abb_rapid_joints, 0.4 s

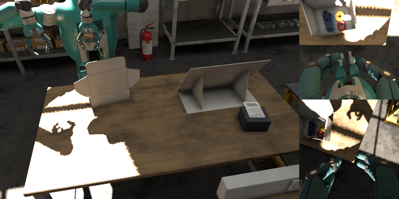R joints 80 84 -33 115 -79 102 -50, 424 -290 282, 23 7 -97, 23 -97 -1, 36, tips 0 -27 146, 12 26 147, -12 27 147. L joints 114 37 -67 102 -75 91 -10, 376 -45 240, 5 -9 -99, -21 -98 8, 45, tips 0 32 145, 12 -31 147, -12 -31 147. Torso joints 470. Base. Camera 1629 -130 902, -71 25 -66, 34 94 0
T_ROB_R: MoveAbsJ [80.0,84.1,-33.3,115.4,-78.5,102.2,-49.6], vmax, fine, tool0;
T_ROB_R: g_MoveTo 36.1;
T_ROB_R: Set_thumb [0.0,-26.9,145.7];
T_ROB_R: Set_index [11.5,26.0,146.7];
T_ROB_R: Set_middle [-11.5,26.6,146.6];
T_ROB_L: MoveAbsJ [113.8,36.7,-67.4,102.4,-75.3,90.9,-9.7], vmax, fine, tool0;
T_ROB_L: g_MoveTo 45.1;
T_ROB_L: Set_thumb [0.0,31.6,145.5];
T_ROB_L: Set_index [11.5,-30.8,146.8];
T_ROB_L: Set_middle [-11.5,-30.5,146.7];
Set_torso [469.5];
Set_base [0.0,0.0,0.0];

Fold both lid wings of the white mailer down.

T_ROB_R: MoveAbsJ [79.5,71.1,-34.6,100.4,-83.8,96.6,-86.0], vmax, fine, tool0;
T_ROB_R: g_MoveTo 36.3;
T_ROB_R: Set_thumb [0.0,-26.8,145.6];
T_ROB_R: Set_index [11.5,25.3,146.7];
T_ROB_R: Set_middle [-11.5,26.3,146.5];
T_ROB_L: MoveAbsJ [103.8,49.8,-62.6,101.1,-80.5,87.9,-53.1], vmax, fine, tool0;
T_ROB_L: g_MoveTo 37.8;
T_ROB_L: Set_thumb [0.0,29.5,145.5];
T_ROB_L: Set_index [11.5,-28.6,146.6];
T_ROB_L: Set_middle [-11.5,-28.5,146.7];
Set_base [0.2,0.1,0.0];
